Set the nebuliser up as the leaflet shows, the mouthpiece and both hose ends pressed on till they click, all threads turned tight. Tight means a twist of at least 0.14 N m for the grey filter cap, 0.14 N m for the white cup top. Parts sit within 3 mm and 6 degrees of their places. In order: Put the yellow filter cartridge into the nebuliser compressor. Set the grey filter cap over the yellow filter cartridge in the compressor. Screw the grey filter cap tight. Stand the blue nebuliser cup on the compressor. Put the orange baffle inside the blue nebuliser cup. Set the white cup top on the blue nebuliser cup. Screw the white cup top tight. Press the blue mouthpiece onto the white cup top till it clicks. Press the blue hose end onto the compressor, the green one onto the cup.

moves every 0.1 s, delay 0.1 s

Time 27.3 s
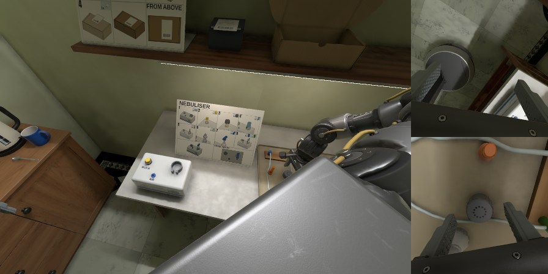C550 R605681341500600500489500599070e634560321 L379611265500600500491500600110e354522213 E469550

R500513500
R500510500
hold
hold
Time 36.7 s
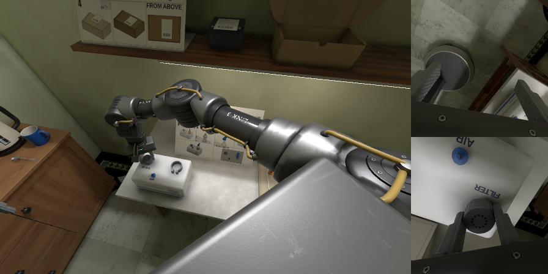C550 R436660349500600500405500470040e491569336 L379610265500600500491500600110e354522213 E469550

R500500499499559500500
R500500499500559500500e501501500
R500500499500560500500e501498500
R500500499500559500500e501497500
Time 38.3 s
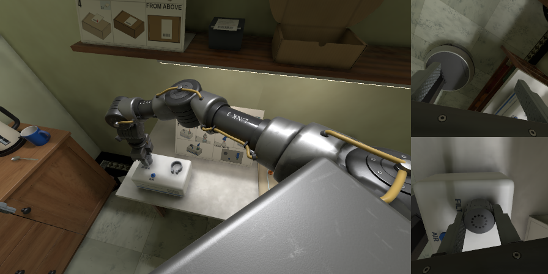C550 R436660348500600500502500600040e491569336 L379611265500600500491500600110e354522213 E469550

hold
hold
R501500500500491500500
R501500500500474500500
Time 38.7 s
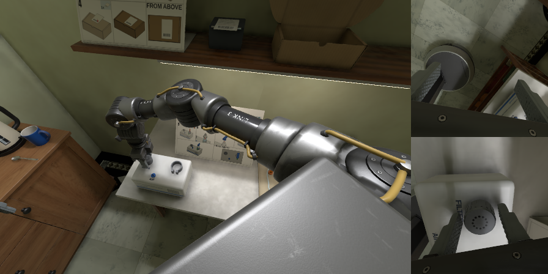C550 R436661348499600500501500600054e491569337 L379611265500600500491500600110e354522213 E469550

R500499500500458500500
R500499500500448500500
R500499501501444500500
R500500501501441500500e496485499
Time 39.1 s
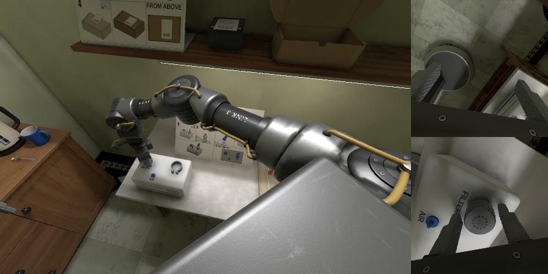C550 R436660348500600500438500578054e491565337 L379611265500600500491500600110e354522213 E469550

R500500500500442500500
R500500500500442500500
R500500500500441500500e499494498
R500500500500441500500e498500499
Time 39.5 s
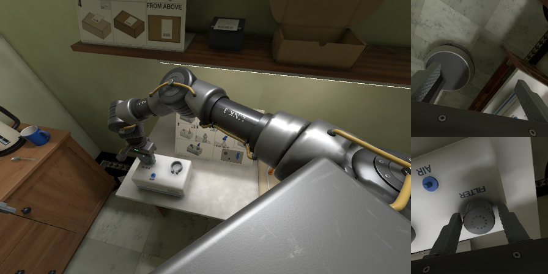C550 R436661349500600500400500509054e489561336 L379611265500600500491500600110e354522213 E469550

R500500500500442500500e500501499
R500500500500441500500e500500499
R500499500500441500500e500499499
R500499500500441500500e500499499
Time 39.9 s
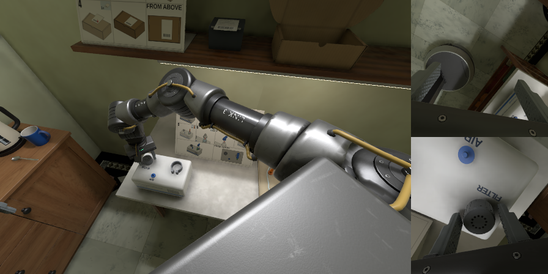C550 R436661348500600500425500434054e488561335 L379611265500600500491500600110e354522213 E469550

R500499500500442500500e500499499
R500500500500441500500e500500499
R500501500500441500500e500501499
R500500500500441500500e500501500
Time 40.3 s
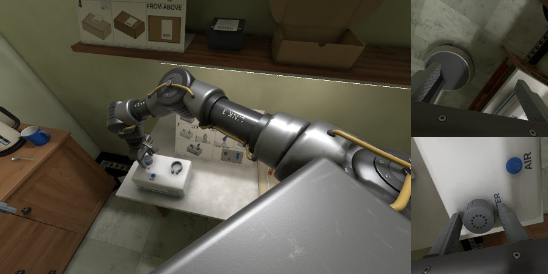C550 R436661348501600500494500400054e488561335 L379611265500600500491500600110e354522213 E469550

R500500499500441500500e501501500
R500499499500443500500e501499500
R501500499500447500500e501499501
R501500500500452500500
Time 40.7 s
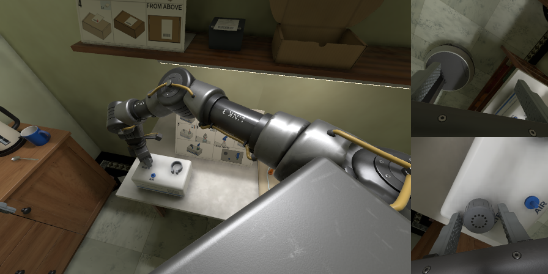C550 R436661348501600500559500419054e488561335 L379611265500600500491500600110e354522213 E469550

R501500500500466500500
R500499500500483500500
hold
hold
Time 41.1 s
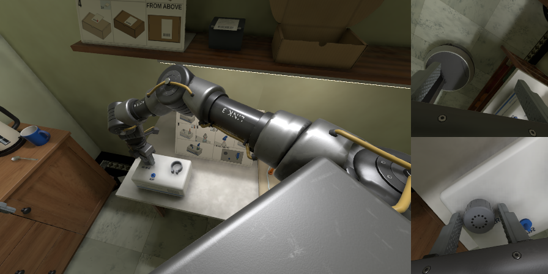C550 R436660348500600501586500449054e488559335 L379610265500600500491500600110e354522213 E469550

hold
R500500500500500500479
hold
hold
hold
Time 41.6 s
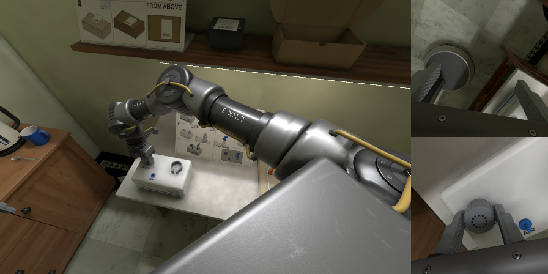C550 R436660348500600501586500449040e488559335 L379610265500600500491500600110e354522213 E469550

hold
hold
R500500500500509500500
R500500500500525500490
R500500500500542500500
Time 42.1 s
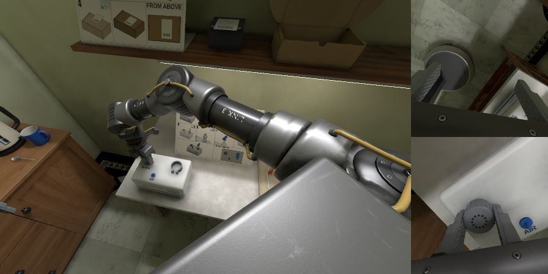C550 R436660348501600501578500437040e488560335 L379610265500600500491500600110e354522213 E469550

R500500500500552500500
R500500500500557500500
R500500500500559500500
R500500500500559501500
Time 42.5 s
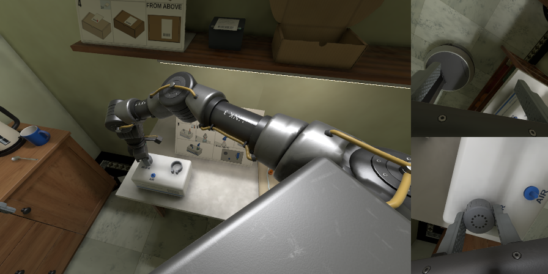C550 R436660348501600500525500403040e489564335 L379610265500600500491500600110e354522213 E469550

R500500500500559501500
R500500500500558500500
R500500500500558500500e502505499
R501500500500558500500
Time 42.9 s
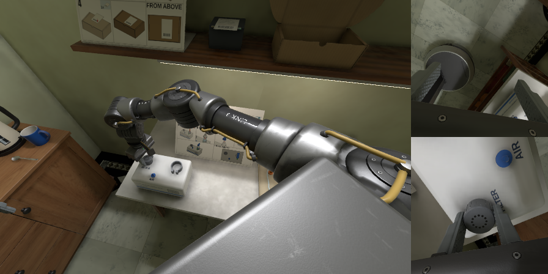C550 R436661348500600499438500421040e490569335 L379610265500600500491500600110e354522213 E469550

R501500500500558500500e502499502
R501500499500559500500e502498502
R500500499500559500500
R500500499500559500500e501501500
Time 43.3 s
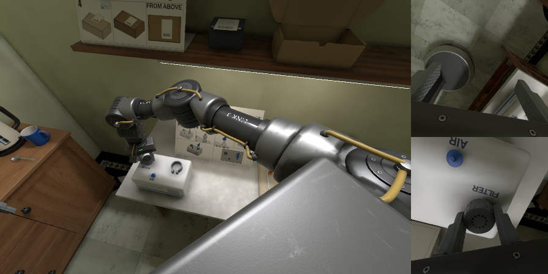C550 R436661349500600500401500489040e491570336 L379611265500600500491500600110e354522213 E469550

R500500499500559500500e501499501
R500500499500559500500e500498501
R500500499500559500500e501500501
R500500499500558500500e500501500
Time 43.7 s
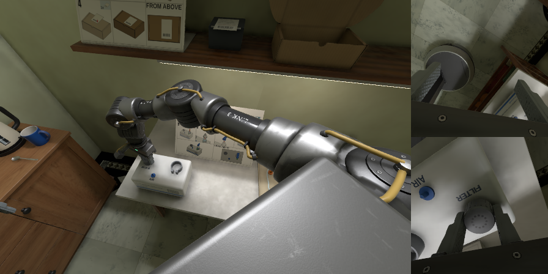C550 R436661349500600500423500564040e491570336 L379611265500600500491500600110e354522213 E469550

R500500499500558500500e500501500
R500500499500554500500e499500500
R500500499500547500500
R499500499500534500500
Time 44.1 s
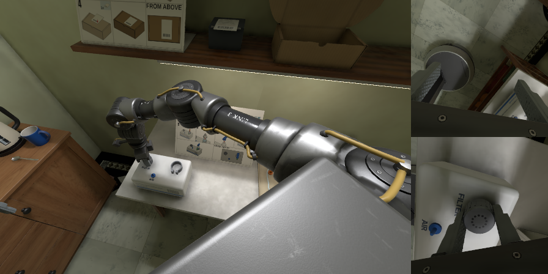C550 R436661348500600500486500599040e491570337 L379611265500600500491500600110e354522213 E469550

R499500499500517500500
R499500500500505500500
hold
hold
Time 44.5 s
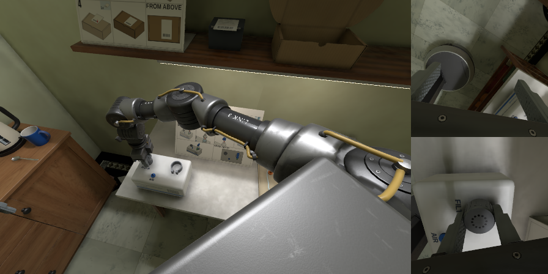C550 R436661348500600500502500600040e491571336 L379611265500600500491500600110e353522213 E469550

R499500500500500500514
hold
hold
hold
R501500500500497500500
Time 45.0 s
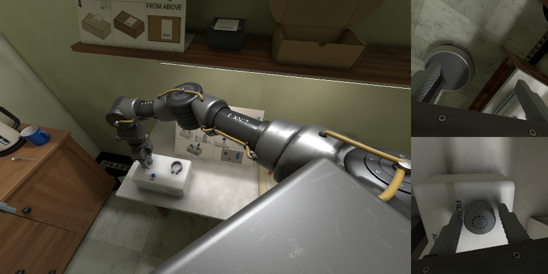C550 R436661348500600500502500600054e491571336 L379611265500600500491500600110e354522213 E469550

R501500500500482500500e500494501
R501499500500466500500
R500499500500452500500
R500500500500445500500
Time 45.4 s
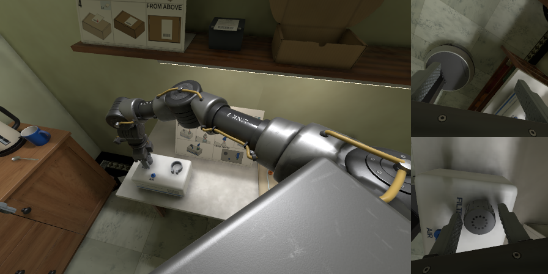C550 R436661348500600500480500598054e491569336 L379611265500600500491500600110e354522213 E469550

R500500500500442500500
R500499500500442500500
R500500500500441500500e496485498
R500500500500441500500
